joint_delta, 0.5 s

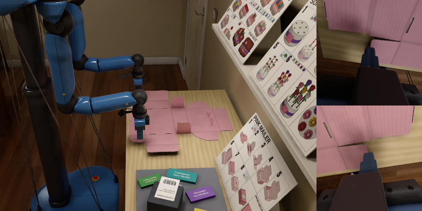R joints -5 -8 106 0 -98 5, 382 -191 54, 0 -1 -100, 0 -100 1, 0. L joints -1 -8 106 0 -97 1, 384 209 54, 0 0 -100, 0 -100 0, 0. Torso joints 793. Base. Camera 363 -1469 1049, 7 84 -54, 100 -7 1

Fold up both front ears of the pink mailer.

R525500432504568476500 L524502430503569477501 B500500500
